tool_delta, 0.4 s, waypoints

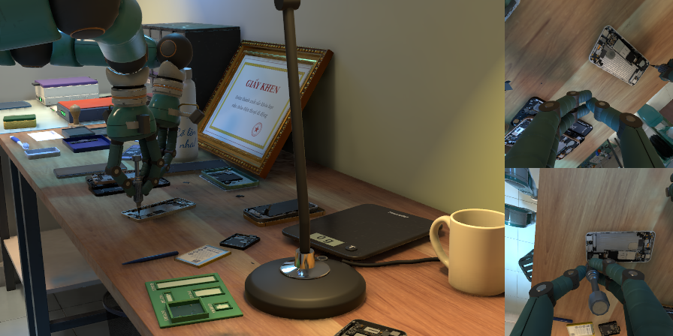R -213 328 1174, 0 100 0, 72 0 70, 4, tips 0 -11 145, 12 8 146, -12 12 145. L -202 335 1324, -20 95 -24, -33 -29 -90, 0, tips 0 4 144, 12 -4 146, -12 -5 146. Base. Camera 391, -1 25 97, 100 2 0

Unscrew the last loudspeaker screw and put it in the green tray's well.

R500500503500500500496t500516492i500493497m500482492 L500500500t500498499i500501499m500501500 B500500500
